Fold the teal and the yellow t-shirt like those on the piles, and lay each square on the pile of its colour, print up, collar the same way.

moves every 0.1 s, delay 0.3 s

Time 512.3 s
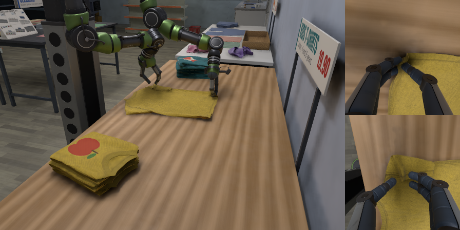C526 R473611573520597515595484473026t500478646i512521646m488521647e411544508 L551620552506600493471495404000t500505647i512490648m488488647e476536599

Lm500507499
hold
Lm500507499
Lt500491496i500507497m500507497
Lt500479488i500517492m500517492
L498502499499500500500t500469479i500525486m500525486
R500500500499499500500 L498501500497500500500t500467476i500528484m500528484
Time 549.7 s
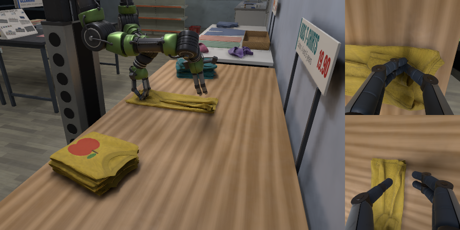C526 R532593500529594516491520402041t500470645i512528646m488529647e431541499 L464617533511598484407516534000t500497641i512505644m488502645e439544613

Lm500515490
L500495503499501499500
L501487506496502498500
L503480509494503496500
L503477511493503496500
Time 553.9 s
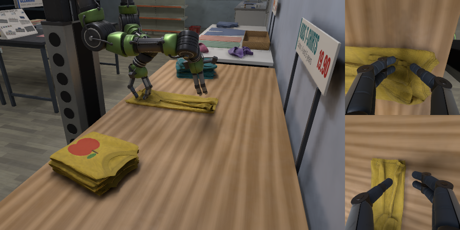C526 R532593500529594516491520402041t500470645i512528646m488529647e431541499 L463616531509599489407512534029t500524644i512478647m488478648e440544609

Li500504499m500502500
Lt500496499i500507498m500505499
Lt500493498i500508497m500507498
Lt500495499i500505499
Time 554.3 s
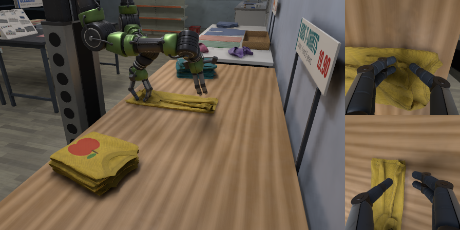C526 R532593500529594516491520402041t500470645i512528646m488529647e431541499 L463618532509599488407513534028t500523645i512478647m488479647e440544610

Lt500498500m500503500
Lt500501501
Lm500500501
hold
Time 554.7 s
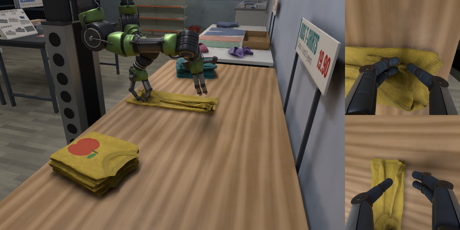C526 R532593500529594516491520402041t500470645i512528646m488529647e431541499 L463618532509599488407513534016t500518644i512486645m488485646e440544610

hold
Li500500501
Lt500494498i500504499m500505498
Lt500483493i500513495m500514495
Lt500473486i500522490m500522490
Lt500475486i500521490m500522490
Lt500481489i500518491m500518491
Li500518491
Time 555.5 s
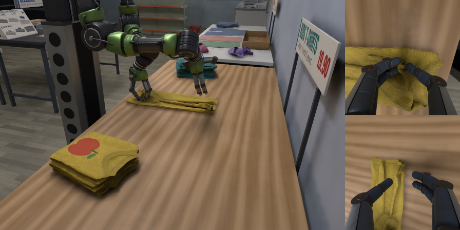C526 R532593500529594516491520402041t500470645i512528646m488529647e431541499 L463618532509599488407513534000t500508641i512493643m488492644e440544610

L499500501i500518491
L499500502t500481489m500518491
Li500518491
L500499502
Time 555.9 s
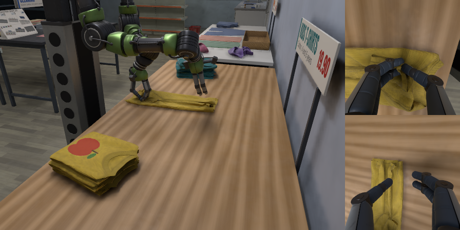C526 R532593500529594516491520402041t500470645i512528646m488529647e431541499 L463618532509599488407513534000t500506639i512495643m488494643e440544610

hold
Li500519490
hold
hold
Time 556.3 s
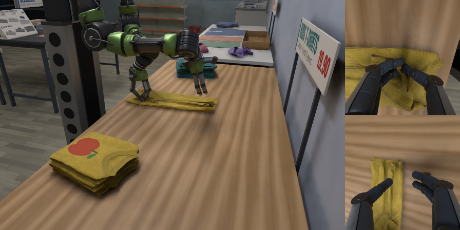C526 R532593500529594516491520402041t500470645i512528646m488529647e431541499 L463618532509599488407513534000t500506640i512495644m488495643e440544610

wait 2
L499495502498501499500
L499490503495501498500
L500483507492502496500
L501480511490503494500t500480489
L503480517489504493500
L504482521489505493500t500480488m500518490
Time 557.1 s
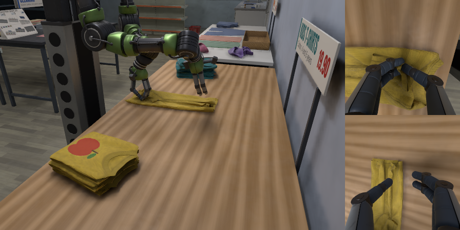C526 R532593500529594516491520402041t500470645i512528646m488529647e431541499 L463617533510598485407515534000t500506640i512495644m488495643e439544613

L506487525490506493500t500480488m500519490
L508491526491506494500
L509497527493506495500
L509502527495506496500
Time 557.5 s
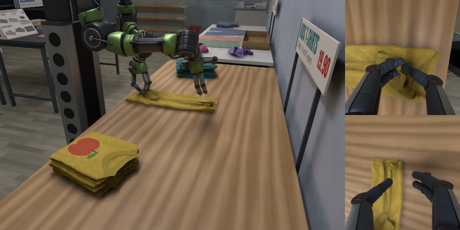C526 R532593500529594516491520402041t500470645i512528646m488529647e431541499 L465610538516595473410526536000t500505640i512495644m488495644e433543625

L508508525497506496500
L507513523498505497500
L505515518499504497500
L504514514499503498500
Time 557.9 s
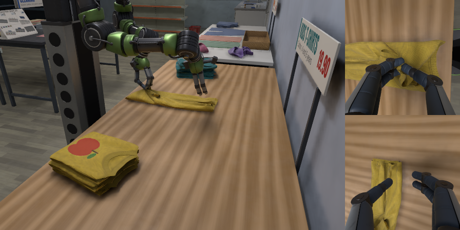C526 R532593500529594516491520402041t500470645i512528646m488529647e431541499 L468609546519591464415533540000t500505640i512495644m488495644e427541632

hold
hold
L499501501
hold
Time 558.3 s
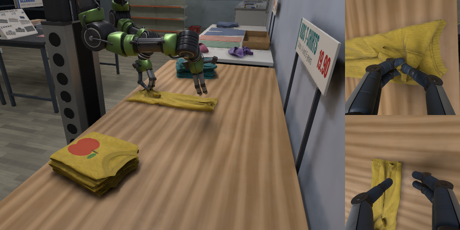C526 R532593500529594516491520402041t500470645i512528646m488529647e431541499 L470614552520590462418537543000t500505640i512495644m488495644e423540634

hold
R502503505499500501500t500504500i500496500m500495500
R504506510497501502500
R508511518495503504500t500504500i500496500m500495500
R511515523493505505500t500504500i500496500m500495500
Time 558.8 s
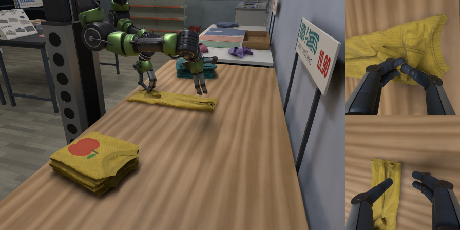C526 R532593500529594516491520402041t500470645i512528646m488528647e431541499 L470615552520590462418537544000t500505640i512495644m488495644e423540634

R513519527492506507500t500504500i500496500
R514521528491506507500t500504500i500496500
R512523527491506508500t500506499i500495499m500495499
R511524525491506508500t500501500i500499500m500499500
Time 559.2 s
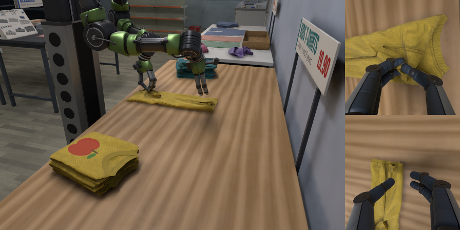C526 R535597506525596510487514402030t500476645i512523646m488522647e434540501 L470615552520590462418537544000t500505640i512495644m488495644e423540634

R509526522490506508500t500505499i500496499m500495499
R507527518490506508500t500499501i500501501m500501501
R504524513491505507500t500498501
R502519509494504506500
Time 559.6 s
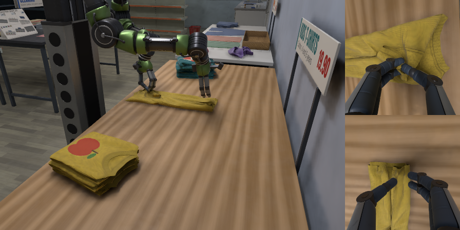C526 R539605514516599498479502402022t500480645i512519646m488519646e441538504 L470615552520590462418537544000t500505640i512495644m488495644e423540634

R501511505496502504500
Rm500501500
hold
hold
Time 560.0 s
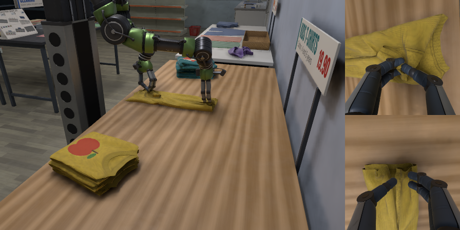C526 R540613518508599488474491404023t500479645i512520647m488519647e448535507 L470615552520590462418537544000t500505640i512495644m488495644e423540634

hold
hold
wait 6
R499505500
R499510500
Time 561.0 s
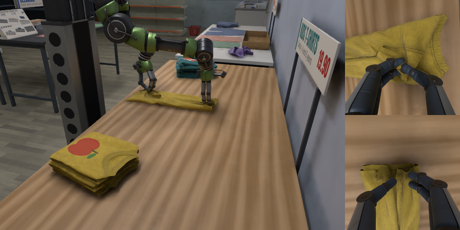C526 R540613518507599487474489404024t500479645i512520647m488520647e448535507 L470615552520590462418537544000t500505640i512495644m488495644e423540634

R499515500
R499515500
R499511500
hold
hold
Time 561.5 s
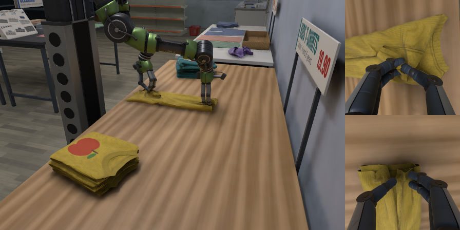C526 R540617518507599487474489404024t500479645i512520647m488520647e450534507 L470615552520590462418537544000t500505640i512495644m488495644e423540634

hold
hold
Rt500502500i500497500m500497500
Rt500505500i500495500m500495500
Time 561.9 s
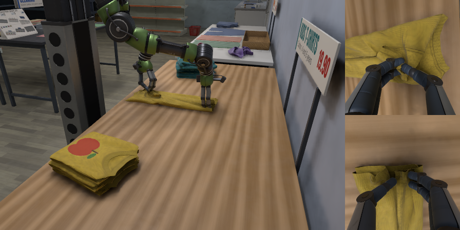C526 R540619518507599487474489404024t500479645i512520647m488520647e450534507 L470615552520590462418537544000t500505640i512495644m488495644e423540634

R499500501i500494500m500495500
Rt500505500i500494500m500495500
Rt500505500i500494500m500494500
Rt500505500i500494500m500494500
Rt500505500i500494500m500494500
Rt500505500i500494500m500494500
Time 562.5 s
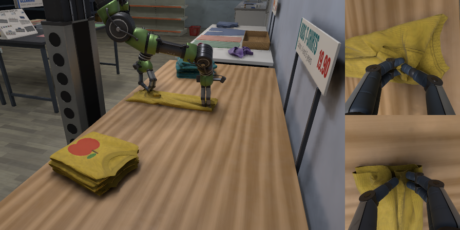C526 R540619519507599487474489404012t500485645i512514647m488514647e450534507 L470615552520590462418537544000t500505640i512495644m488495644e423540634

Rt500505500i500494500m500494500
Rt500505500i500494499m500493499
Rt500506500i500494499m500493499
Rt500507499
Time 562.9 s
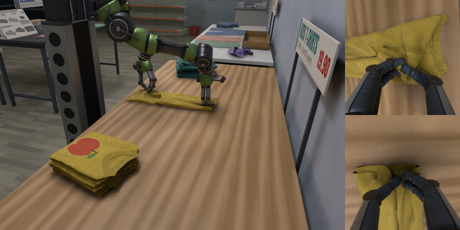C526 R540619519507599487474489404000t500490646i512507647m488508647e450534507 L470615552520590462418537544000t500505640i512495644m488495644e423540634

Rt500512494i500490495m500490495
Rt500525485i500479489m500479489
Rt500534475i500471482m500471482
Rt500534476i500471483m500471483
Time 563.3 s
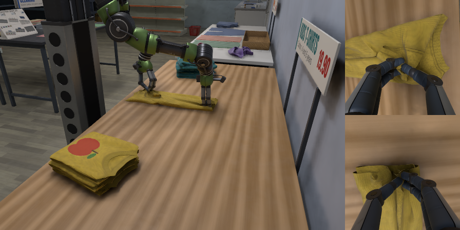C526 R540619519507599487474489404000t500493646i512504647m488505647e450534507 L470615552520590462418537544000t500505640i512495644m488495644e423540634

hold
R500500501
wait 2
R499500501
R499500501
hold
R500500501
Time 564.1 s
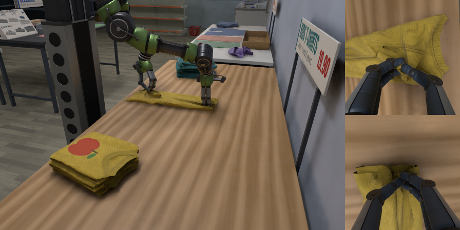C526 R540619519507599487474489404000t500495645i512503647m488504647e450534507 L470615552520590462418537544000t500505640i512495644m488495644e423540634

hold
R500499501
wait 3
R499498500501500499500 L498494498
R498495499 L497488495499499500500
R498492498502500498500 L496480489498498500500
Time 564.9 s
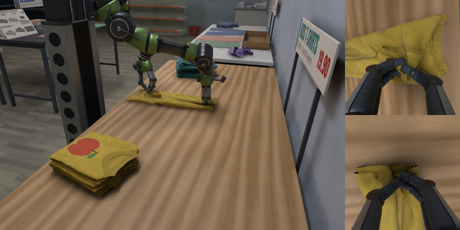C526 R541619519507599487474489404000t500495645i512503647m488504647e451534507 L470615552520590462418537544000t500505640i512495644m488495644e423540634

R498489497503500498500 L495474484497497500500
R498488495505500497500 L493471480497496500500
R498488494505499498500 L493472479497496500500
R498492495504499498500 L494480484
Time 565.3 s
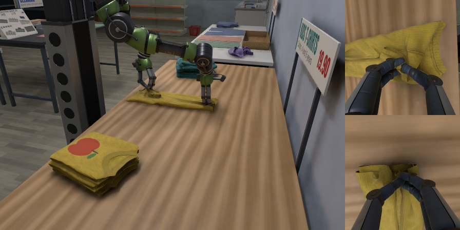C526 R540617519508599489474492404000t500495645i512503647m488503647e449535507 L469609549521590461417537542000t500505640i512495644m488495644e424540634

hold
R499498499 L498496497499499500500
hold
L499500500
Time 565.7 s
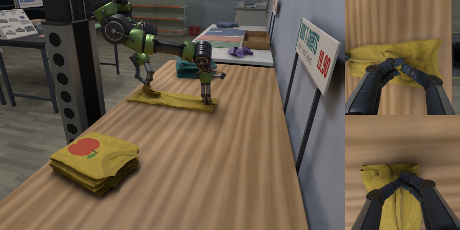C526 R540614517511599494475497403000t500495645i512503647m488504647e446536505 L468602544522589459416538538000t500505640i512495644m488495644e426540634

hold
L499500499
R499497498502500499500 L497495492499499501500
R498494494504500498500 L494489482498497502500
R497492490507500498500 L492487472497495503500
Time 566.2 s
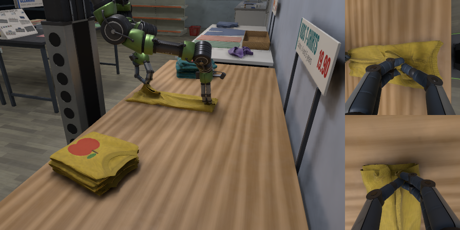C526 R540614517511599494475497403000t500495645i512503647m488504647e446536505 L468602544522588459415539537000t500505640i512495644m488495644e426540634

R496492487508500498500 L490488467497494504500
R496493486509500498500 L489491465497494504500
R496494484510500497500 L489493464497494505500
R495495484510500497500 L490494464497493505500
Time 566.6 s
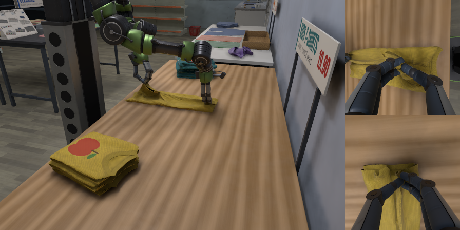C526 R540613516512599499475502403000t500495645i512503647m488504647e445536503 L466599538522588458413537533000t500505640i512495644m488495644e430541631

R494496483510500497500 L490495464497493506500
R494496482510500497500 L490496464497493506500
R494497482511500497500 L490497464498493506500
R494499482511500497500 L491499463498493506500
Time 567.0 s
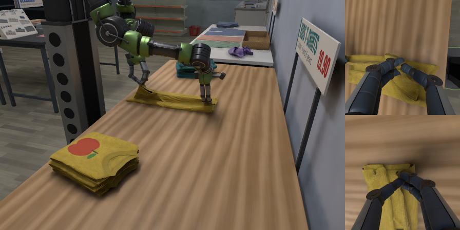C526 R539611511515598510475513404000t500495645i512503647m488504647e443537500 L463597526521588457409534525000t500505640i512495644m488495644e434543624

R494500482512500497500 L492503464498492506500
R495502482511501497500t500532478 L492509465498492506500
R495503483511501497500 L493514467498492506500
R496504484511501498500 L493518469499492506500
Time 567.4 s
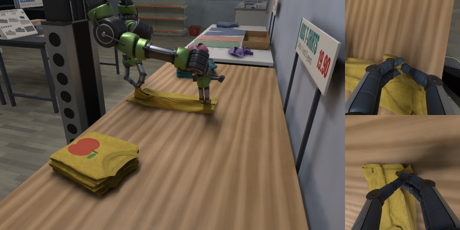C526 R537610505518596522476526407000t500495645i512503647m488504647e442537497 L460596514518588456406528517000t500505640i512495644m488495644e438544615

R496505485511500498500 L494521471499492506500
R496506487511500498500 L495523473499493505500
R496506488510499498500 L495525475499493506500
R497506490509499499500 L496527477500493505500
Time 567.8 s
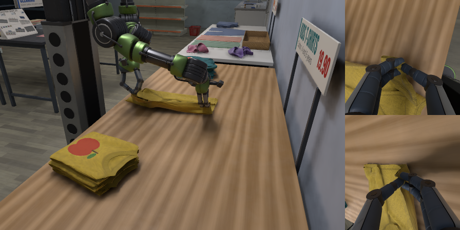C526 R536611500521592534476538411000t500495645i512503647m488504647e444535492 L458601503516589457403522508000t500505640i512495644m488495644e441544607

R498506492507499499500 L496529479501493505500t500480488
R498505494506500499500 L497527484502495504500
R498504496504500499500 L497523489502496503500i500520489
L498514494
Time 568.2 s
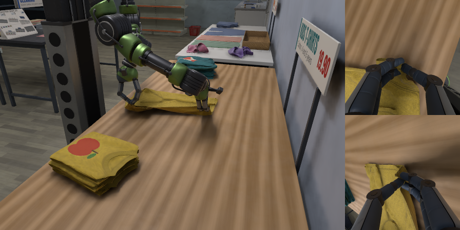C526 R535613496523587544477549416000t500495645i512503647m488503647e450532487 L457610494514590458401516499000t500505640i512495644m488495644e443543599

R498501500501500500500
Lm500519490
L499500502
hold
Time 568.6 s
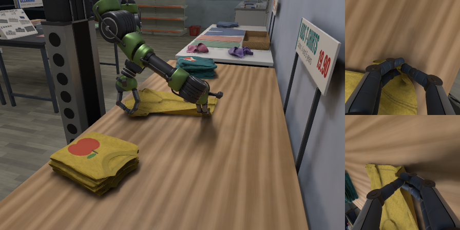C526 R535615494523584548478553418000t500496645i512503647m488503647e453530484 L456617490513591460401512495000t500505640i512495644m488495644e444542594

hold
R500499501
hold
hold
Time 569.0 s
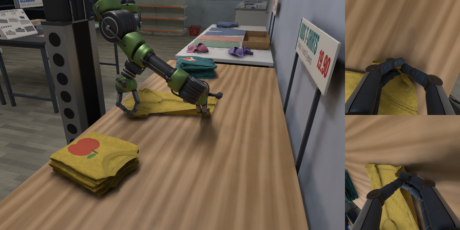C526 R535615494523584549478553418000t500496645i512503647m488503647e453530484 L456617490513591460401512495000t500505640i512495644m488495644e444542594

hold
L499499500t500481489i500518490m500517491
L499498499t500493496i500506496m500506496
L499497498t500510503i500490501m500490501
L499496498t500518506i500482503m500483503
L499494498t500521506i500481503m500482503
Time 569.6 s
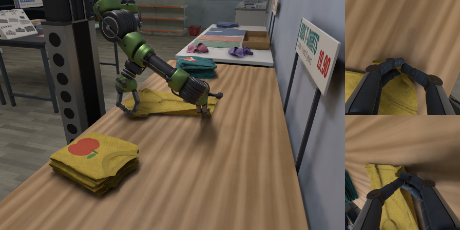C526 R535615494523584549478553418000t500496645i512503647m488503647e453530484 L456617490513591460401512495000t500505640i512495644m488495644e444542594

L498493498t500512503i500488502m500489502
L498491498t500504500i500496500
L498490499500499501500m500499500
L499489500500497502500
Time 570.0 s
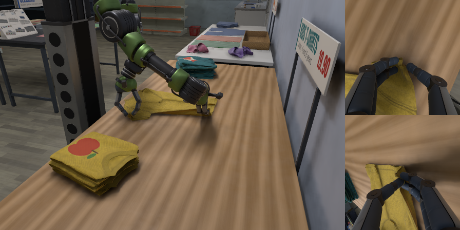C526 R535615494523584549478553418000t500496645i512503647m488503647e453530484 L456616489513591460401512495027t500523646i512478647m488479646e444542593

L500488501499493504500
L501487502499488506500
L502486503498484508500
L503486503498481509500
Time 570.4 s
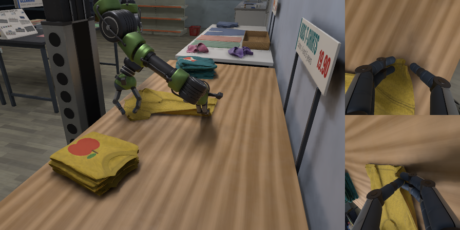C526 R535615494523584549478553418000t500496645i512503647m488503647e453530484 L456613489513591461401511493031t500524645i512477646m488477647e444542594

L504489503498480510500
L503492503498480510500
L503494503498480510500
L503496503498480510500
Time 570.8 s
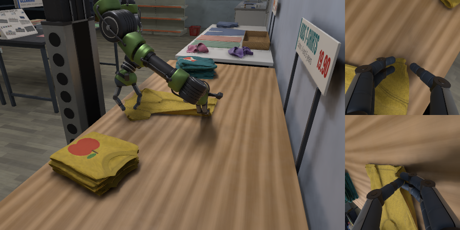C526 R535615494523584549478553418000t500496645i512503647m488503647e453530484 L457609489512591461403502476031t500524645i512477646m488477647e444543597

L503498504499479510500
L503500504500479510500
L503500504501479509500
L504500503503479509500
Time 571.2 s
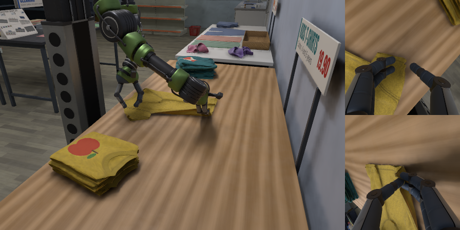C526 R535615494523584549478553418000t500496645i512503647m488503647e453530484 L458607490510592462411491455031t500524645i512477646m488477647e443543601

L504500503504479508500
L504501503505480508500
L503501503505480507500
L503502503505479507500
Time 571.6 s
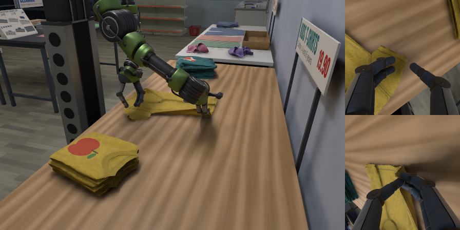C526 R535615494523584549478553418000t500496645i512503647m488503647e453530484 L459607491508594466426483435031t500524645i512477646m488477647e442544603

L503502503506479506500
L503503503506479506500
L503503503506480505500
L503503503505482504500
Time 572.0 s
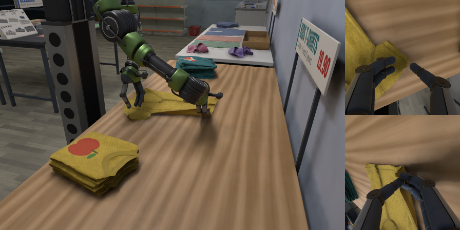C526 R535615494523584549478553418000t500496645i512503647m488503647e453530484 L461608492507596474445482418031t500524645i512477646m488477647e442544603

L502502503504486503500
L501501502502491502500
hold
hold
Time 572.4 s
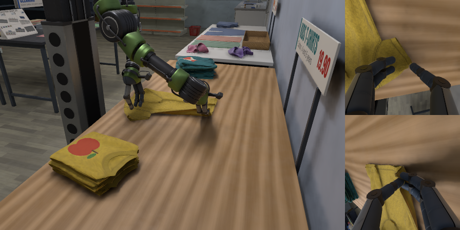C526 R535615494523584549478553418000t500496645i512503647m488503647e453530484 L462609493506598481465485407031t500524645i512477646m488477647e442543602

hold
hold
L498501498502500500500
R499499501501500500500 L497504495504500500500
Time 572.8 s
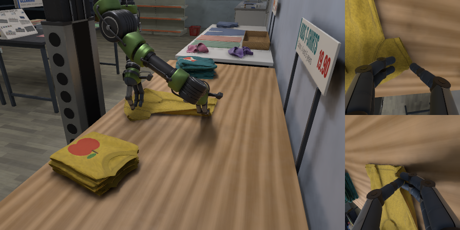C526 R535615494523584549478553418000t500496645i512503647m488503647e453530484 L462609493506598483471485405031t500524645i512477646m488477647e442543602

L496507490507500499500
R499499500502500499500 L496510487509500499500
L495512486510499499500
R499499501502500499500 L495514487510499499500
R499499501502500499500 L496517491509500499500
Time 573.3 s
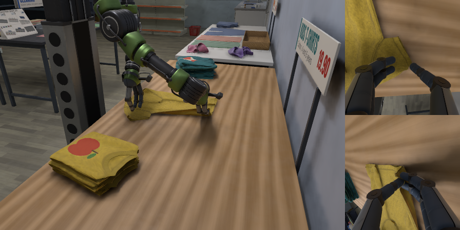C526 R535615494523584549478554419000t500496645i512503647m488503647e454529484 L461611491506599488471490405031t500524645i512477646m488477647e443543596

L498518496507500499500
R499499501502500500500 L499516500505500499500
L500513502
L499508502
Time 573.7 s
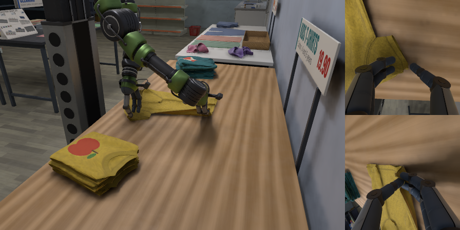C526 R535615494524582551478556420000t500496645i512503647m488503647e455528483 L460616487507600499471501404031t500524645i512477646m488477647e445540586

hold
hold
hold
L500502503t500497500i500504500m500504500
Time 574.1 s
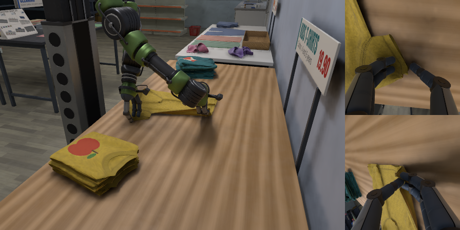C526 R535615494524582553478557421000t500496645i512503647m488503647e456527482 L460620487508600502472505404030t500524645i512477646m488477646e445540584

L500502504t500496500m500505500
L500503505i500504500
L500503506t500496500i500505500m500504500
L501503507m500504500
L501503507t500496500i500505500m500504500
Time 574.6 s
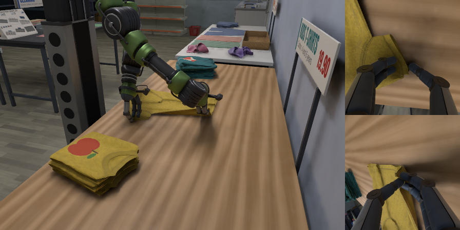C526 R535615494524582553478557421000t500496645i512503647m488503647e456527482 L460620487508600502472504404024t500521645i512480646m488480646e445540584

L501503507i500505500m500504500
L501503507t500497501i500505500m500503501
L501503507t500497501i500505500m500503501
L501503507t500496501i500505500m500503501
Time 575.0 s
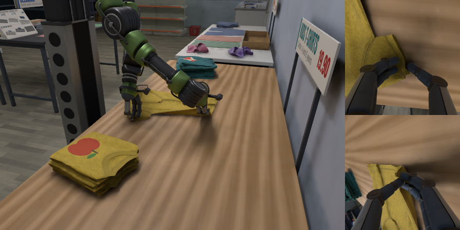C526 R535615494524582553478557421000t500496645i512503647m488503647e456527482 L461620488508600502472504404016t500518645i512485646m488484646e445540586

L501503507t500495500i500505500m500504500
L501503507t500494500i500505500m500504500
Lt500494500i500505500m500504501
L500503505t500495500i500505500m500504501
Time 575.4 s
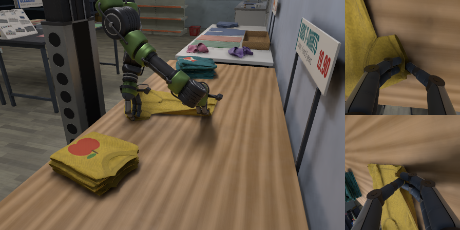C526 R535615494524582553478557421000t500496645i512503647m488503647e456527482 L461620489508600502472504404008t500515646i512491647m488489646e445541587

L500503504501500499500t500494500i500505500m500504501
Lt500494500i500505500m500505501
Lt500494499m500505500
Lt500497499i500503499m500501500
